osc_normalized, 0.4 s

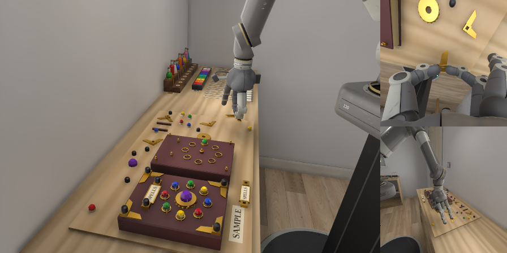R 321 -337 90, 0 -1 -100, -22 -98 1, 10, tips 0 -19 158, 30 107 170, 0 15 160, -30 108 170. Base. Camera 707 467 502, -22 -85 -47, -97 24 3

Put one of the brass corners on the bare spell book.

[0.284, 0.532, 0.054, 0.008, -0.002, -0.246, 1.00, 0.000, 0.006, -0.003, 0.000, -0.031, 0.016, 0.000, -0.019, -0.012, 0.000, -0.014, 0.009, 0.000, 0.000, 0.000]
